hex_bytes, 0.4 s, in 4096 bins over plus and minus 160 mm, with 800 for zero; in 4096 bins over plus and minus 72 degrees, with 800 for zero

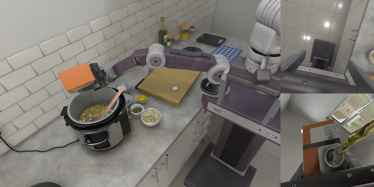R -275 389 513, -27 -49 -83, 33 76 -56, 61. L 246 396 330, 0 100 0, -74 0 68, 110. Camera 807, -7 68 73, 99 10 0

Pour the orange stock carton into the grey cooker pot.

7E17C98068107E682388C800800800800800800000
